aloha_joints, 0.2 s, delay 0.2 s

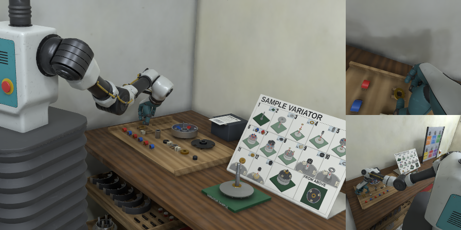R joints 49 -10 49 27 -76 -43, 623 -27 36, -12 13 -98, 63 77 3, 23, tips 17 20 106, 17 73 108, 6 44 74, -10 40 66, -22 39 59. Torso joints 398. Base. Camera -1058 -1133 761, 82 47 -32, 51 -86 4
[0.858, -0.166, 0.853, 0.471, -1.325, -0.751, 0.24, 0.017, 0.020, 0.106, 0.017, 0.073, 0.108, 0.006, 0.044, 0.074, -0.010, 0.040, 0.066, -0.022, 0.039, 0.059, 0.398, 0.000, 0.000, 0.000]

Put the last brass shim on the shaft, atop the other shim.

[0.884, -0.157, 0.719, 0.496, -1.229, -0.807, 0.24, 0.017, 0.020, 0.106, 0.017, 0.073, 0.108, 0.006, 0.044, 0.073, -0.010, 0.041, 0.065, -0.021, 0.039, 0.059, 0.398, 0.000, 0.000, 0.000]
